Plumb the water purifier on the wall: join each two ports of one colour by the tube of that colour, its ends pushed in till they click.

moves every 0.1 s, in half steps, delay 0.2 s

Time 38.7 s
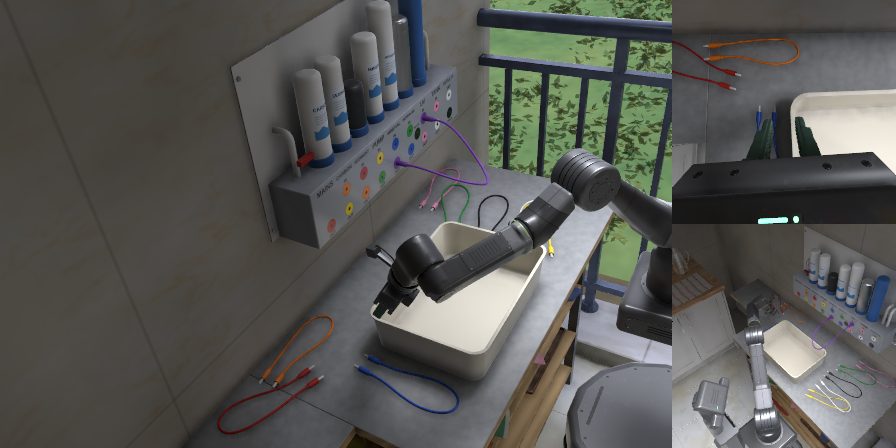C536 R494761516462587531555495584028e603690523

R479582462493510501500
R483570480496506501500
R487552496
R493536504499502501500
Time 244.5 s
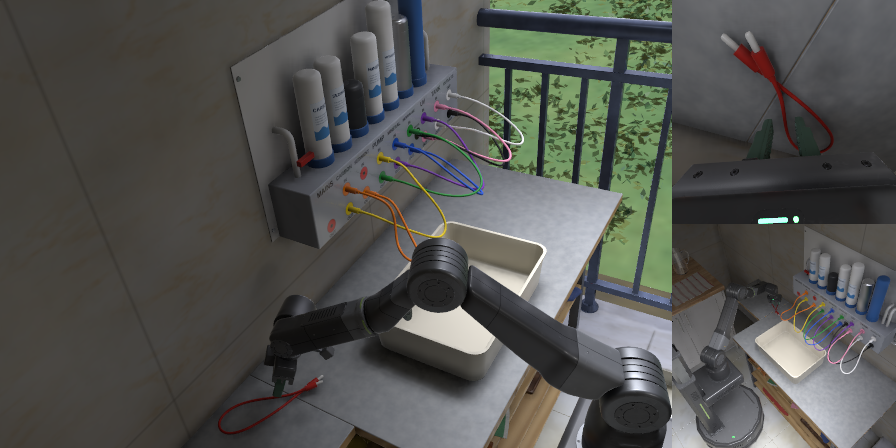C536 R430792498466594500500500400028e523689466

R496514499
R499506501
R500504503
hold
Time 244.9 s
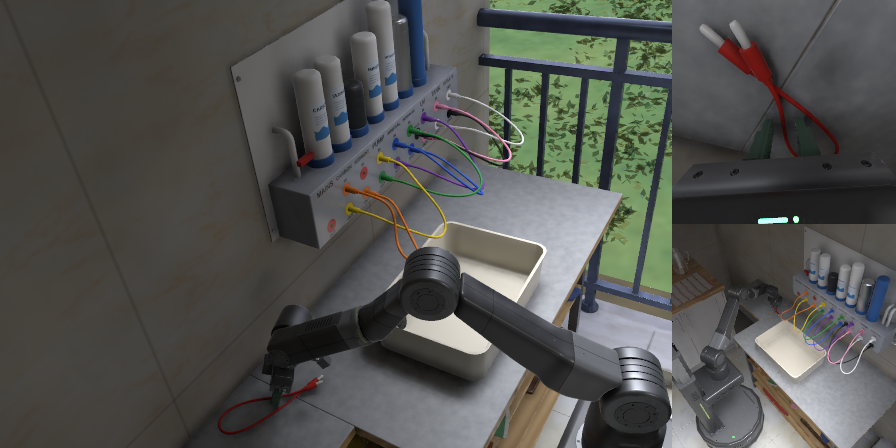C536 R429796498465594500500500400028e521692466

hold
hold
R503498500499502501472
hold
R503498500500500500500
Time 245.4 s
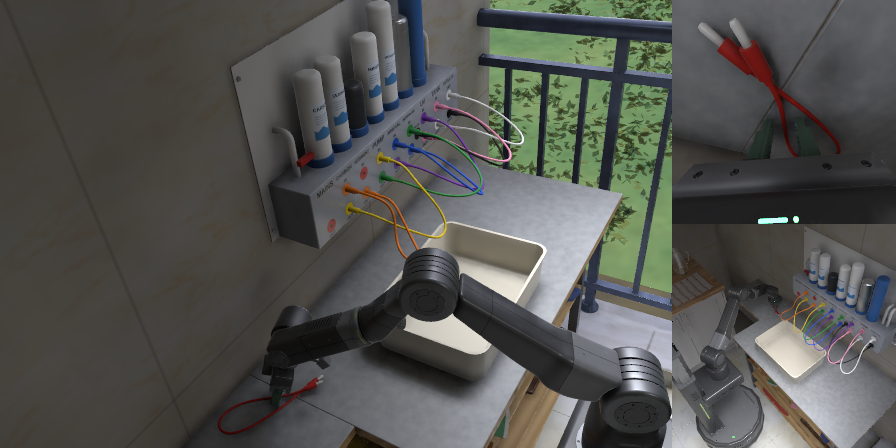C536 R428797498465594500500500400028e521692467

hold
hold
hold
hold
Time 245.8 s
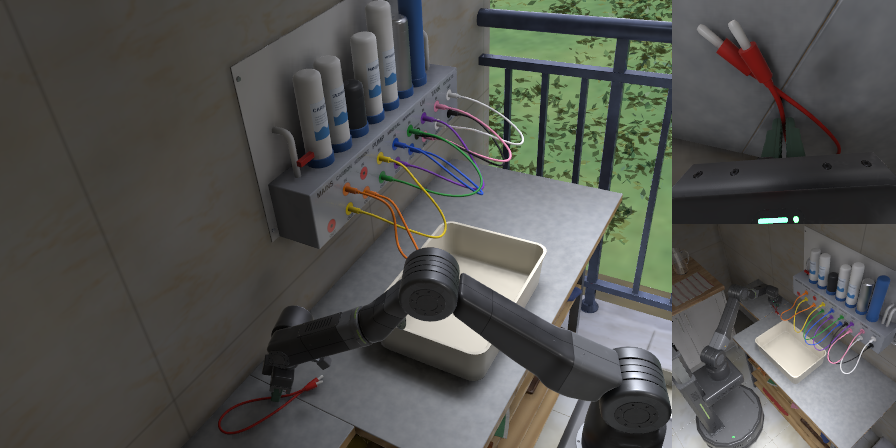C536 R429797498465594500500500400005e521692467

hold
R501486499
R500472500
R500462503500496500500
R500462506500492500500
R496470510500484500500
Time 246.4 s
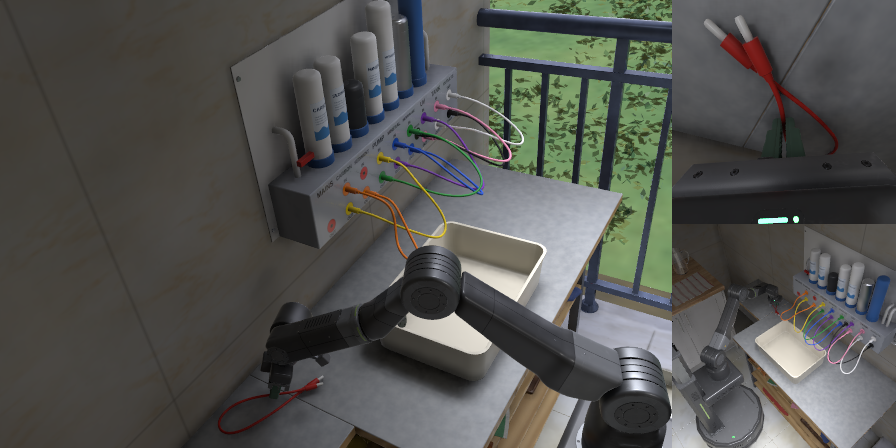C536 R428793498465594500500500400005e522691466

R490480515500474500500
R487496518500466500500
R487510521499464501500
R490522518499470501500
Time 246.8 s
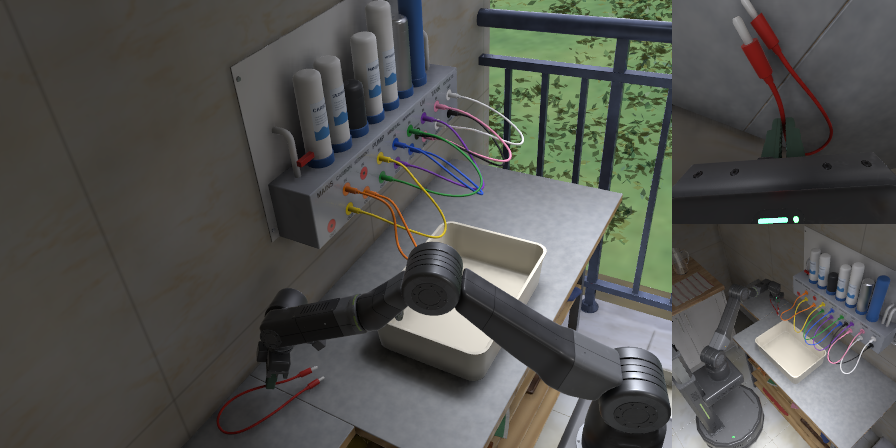C536 R426788501466594494519500402005e522692470

R493528513500478500500
R497528506
R501524501
R503512500501500501500
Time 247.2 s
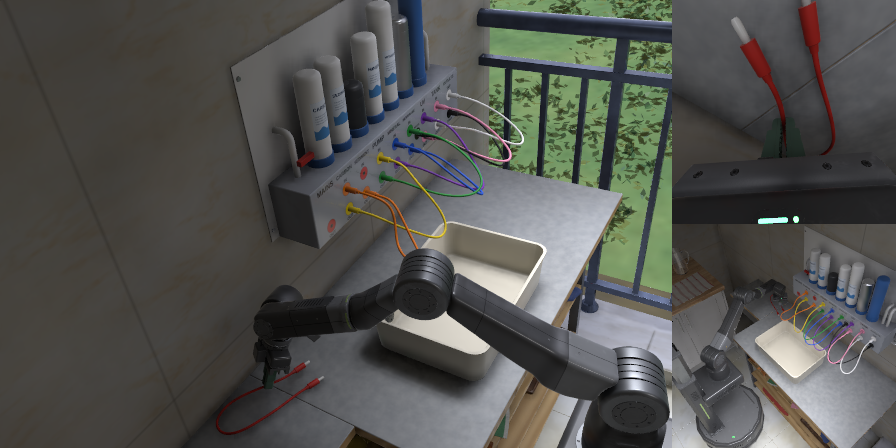C536 R424793504468594488535500406005e519698473

hold
hold
hold
R503498500500500500523
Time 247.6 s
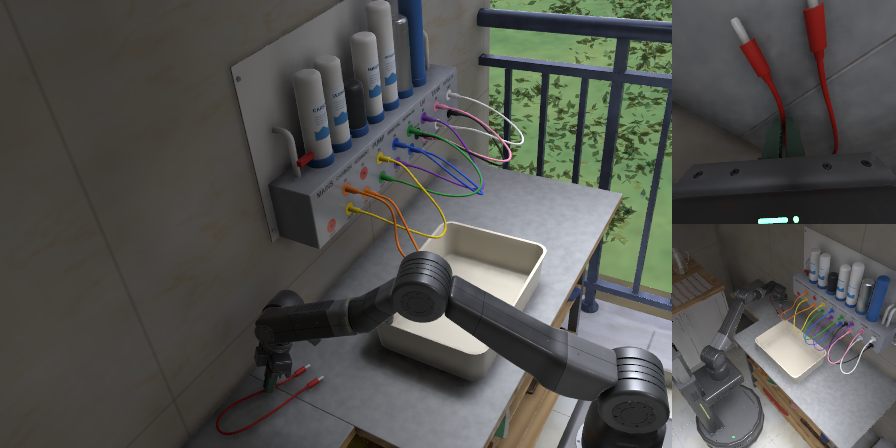C536 R424796504467594488535500406005e518699474

hold
hold
hold
hold
hold
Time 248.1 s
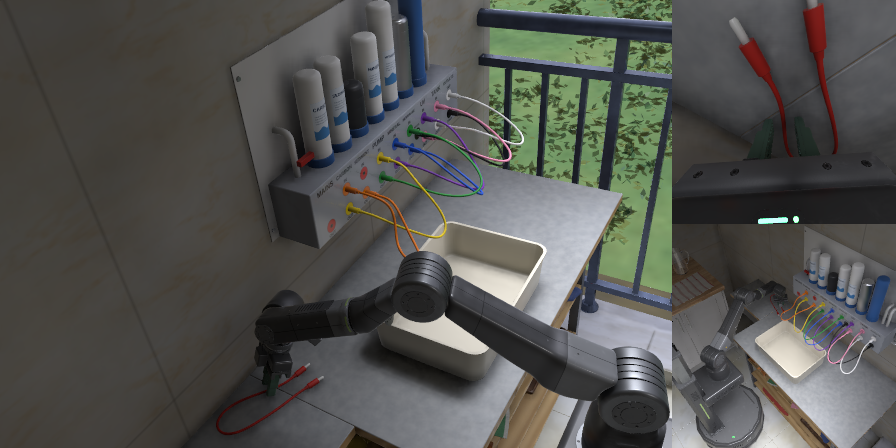C536 R424796504467594488535500406028e518699474

R503496500
R504488501
R508478503
R516458504
R521442507
R521444507
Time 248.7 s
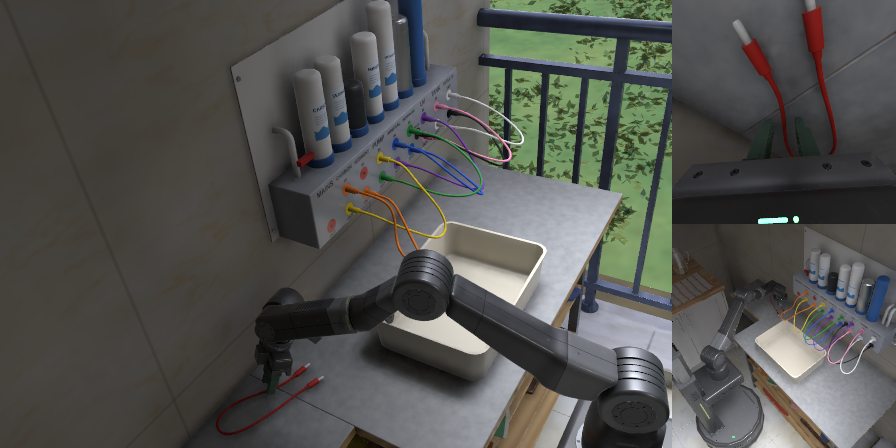C536 R425793504467594488535500406028e520696474

R517456506
R510474504
hold
hold
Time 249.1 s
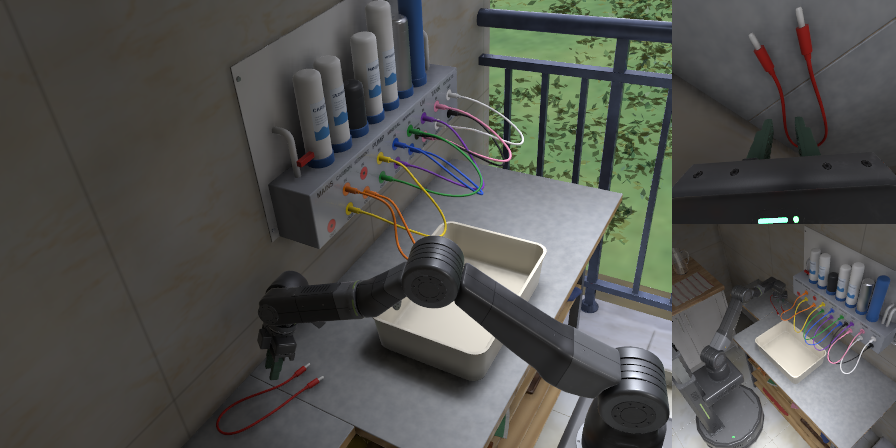C536 R429782506467594488535501406028e524690474

hold
R510496496506494492500
R517494492512488480500
R520490489517486472500
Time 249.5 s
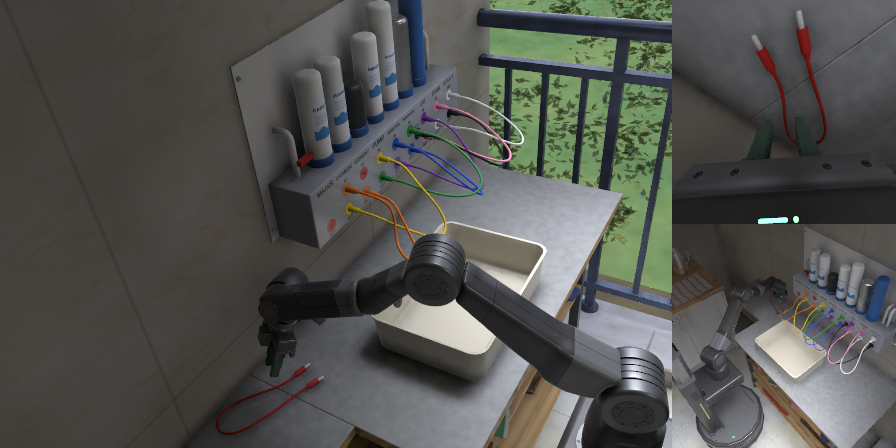C536 R430782506470595489537501407028e524690473

R524486488520484466500
R524482488523486463500
R526482489523486463500
R526484489520488463500
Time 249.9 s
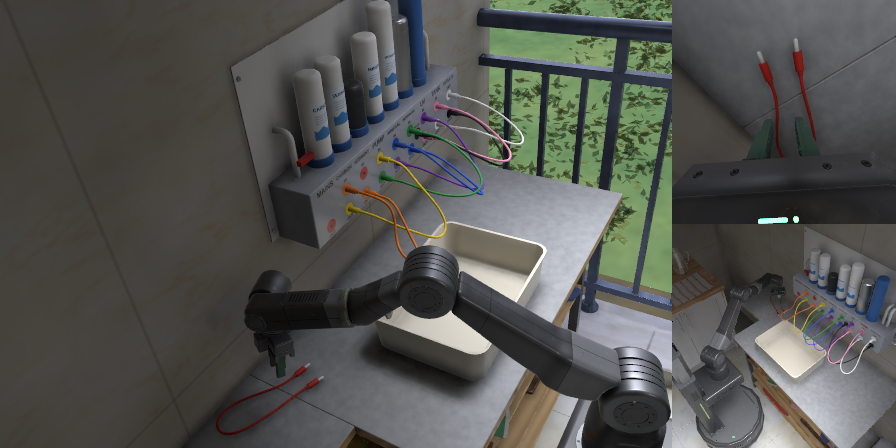C536 R434779503495600501548504412028e519695468

R526484489520490463500
R526486489520492463500
R528492495519494468500
R528514500513496476500
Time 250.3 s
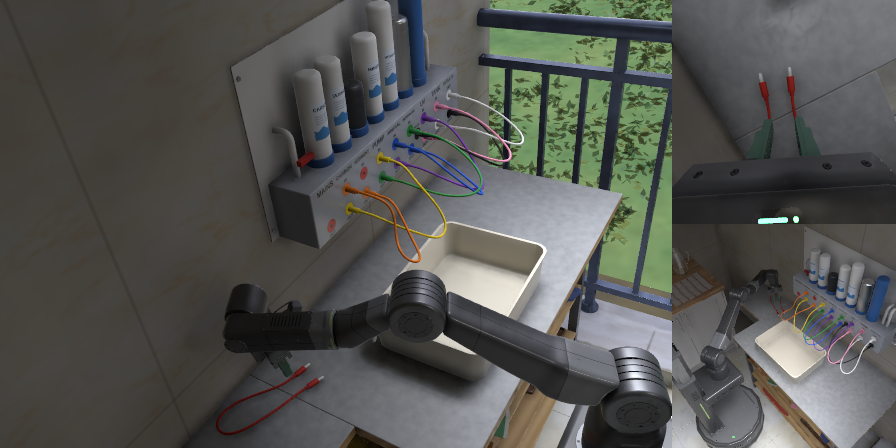C536 R439776500522596517556502417028e513704462

R528536506509498483500
R524540507
R517530506500500497500
R510514504
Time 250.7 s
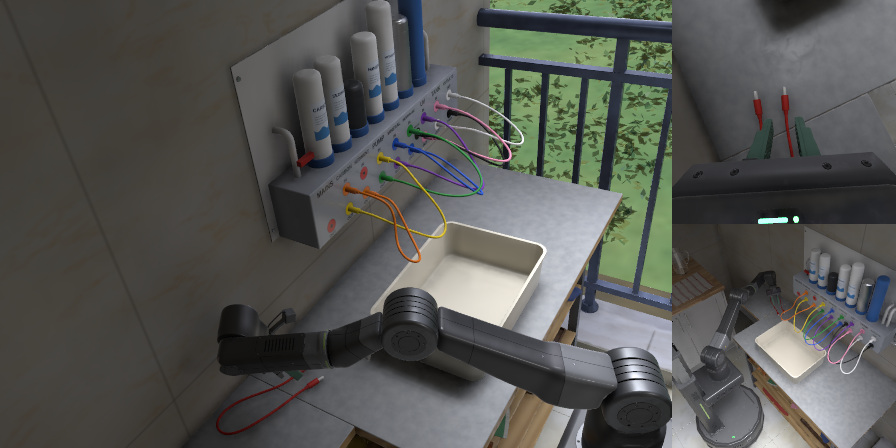C536 R444782501534591524558500418028e511709460

hold
hold
hold
R514522509500502500500
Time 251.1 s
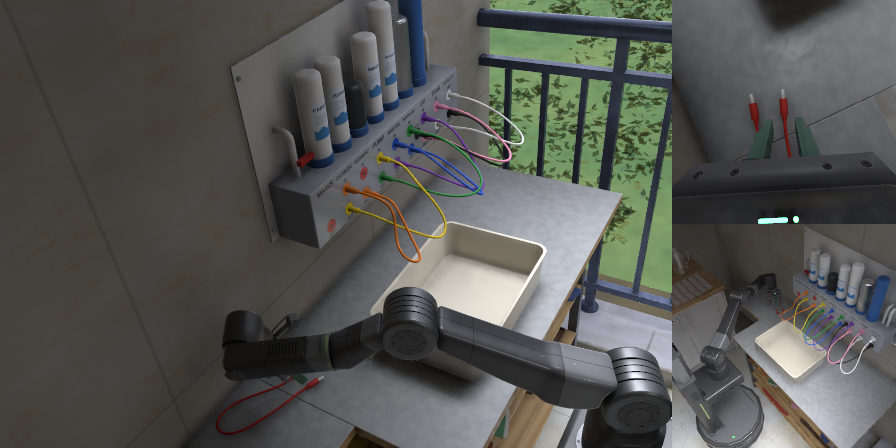C536 R445784501535591524558500418028e511709461

R524546516
R524548516500502500500
R518536510
R513524507
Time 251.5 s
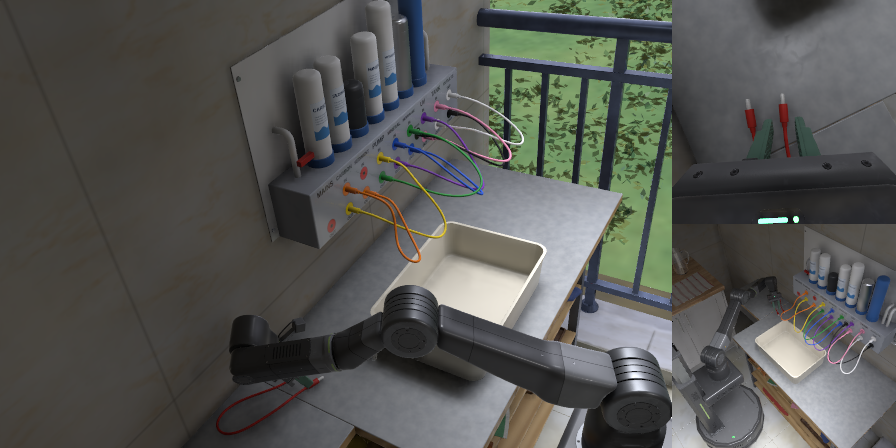C536 R449792504535591524556500417028e511709462

R508514506
R507508504
R504504501
hold
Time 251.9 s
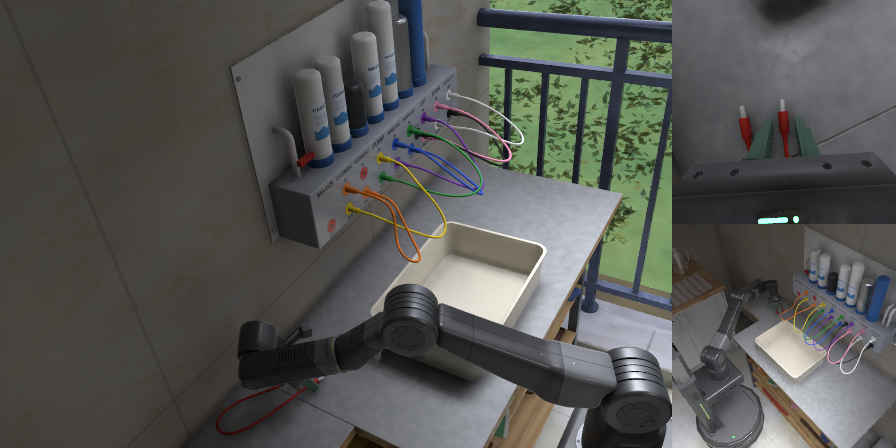C536 R450796505535591524556500417028e511709463

hold
hold
R503498500500500500472
hold
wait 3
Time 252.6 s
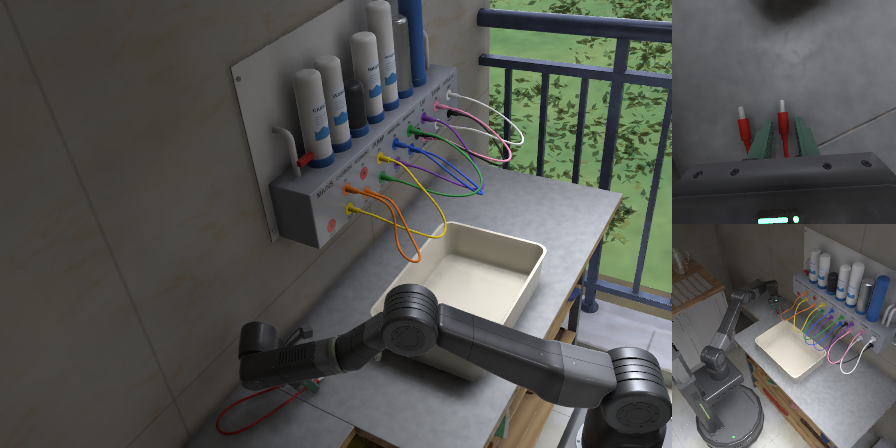C536 R451797505535591524556500417028e511709463

hold
hold
hold
R501466501
R503432503499498501500
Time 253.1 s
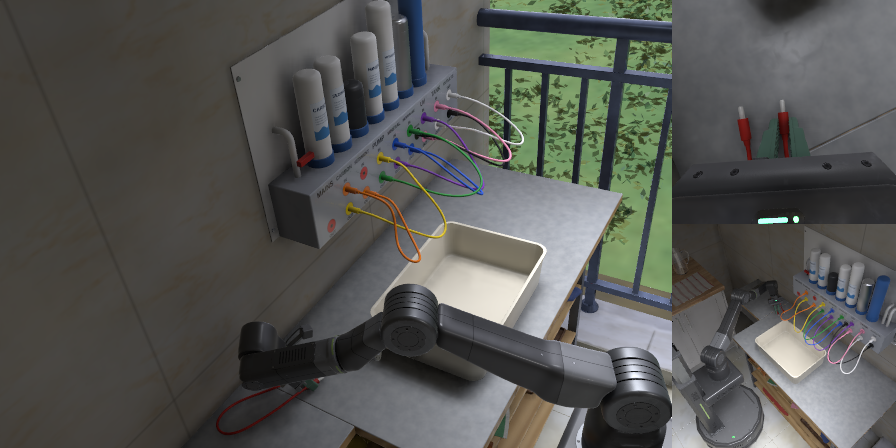C536 R451797505535591524556500417012e511709463

R510404504493492501500
R520386509487486498500
R528378514480478500500
R538380519476470501500
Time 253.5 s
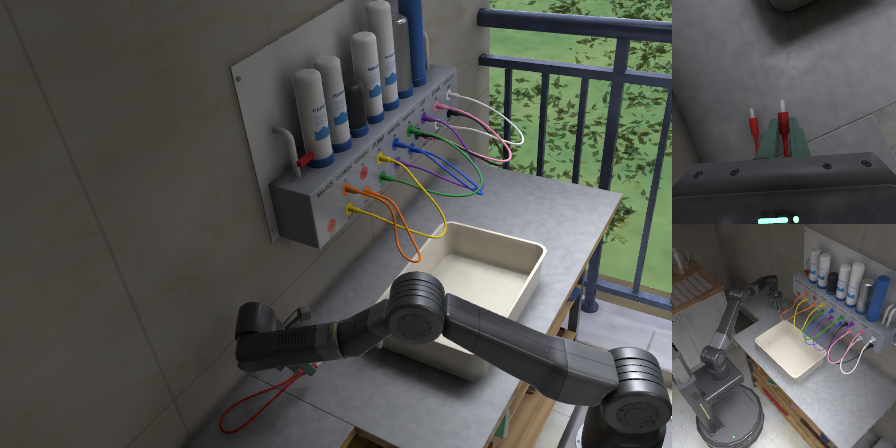C536 R452777506534592521561496421012e516699464

R545382523474466505500
R549384525474466508500
R552386525477464511500
R553388526479460513500
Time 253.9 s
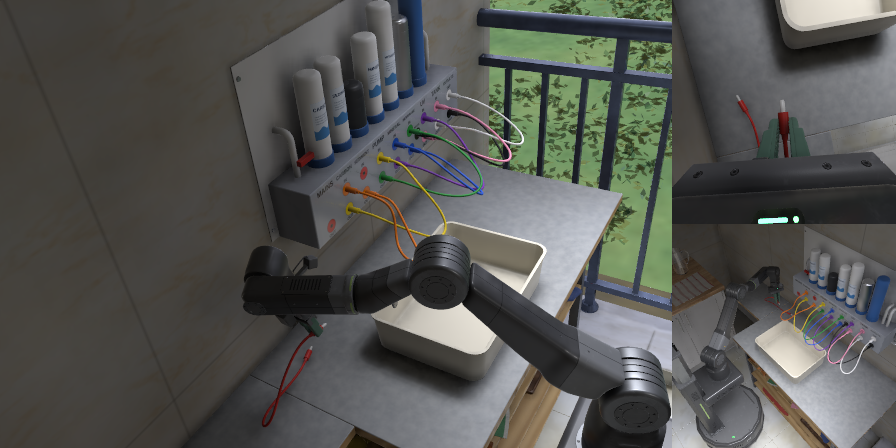C536 R461751511525596511579486441012e530681467

R553388526477458514500
R552386525476462518500
R544384516473474527500
R538380510471486536500
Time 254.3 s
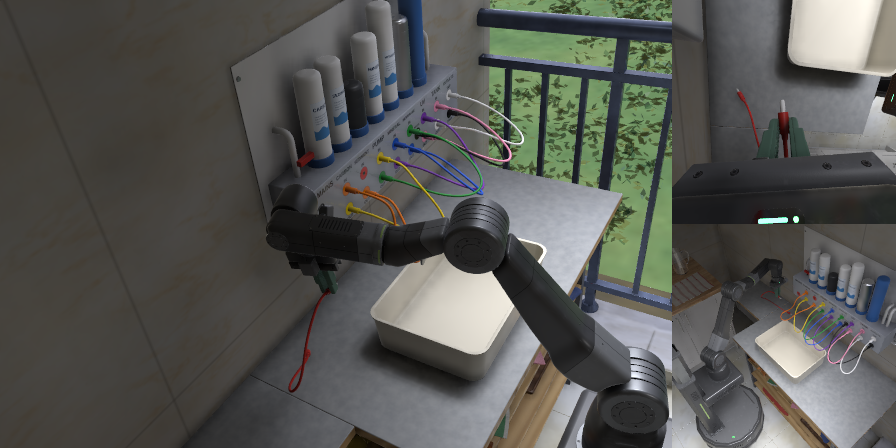C536 R472727516512599500595489470012e546667470

R537386523483492542500
R541398544500494545500
R553430577524484538500
R564462602545472526500
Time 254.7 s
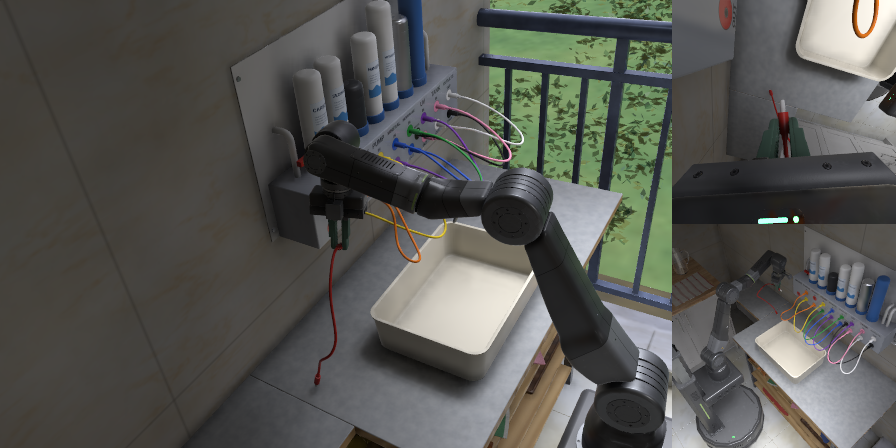C536 R481702522482598489596516478012e564657472

R572482611555460510500
R578488608557452498500
R575490594550444491500
R570492583540440486500
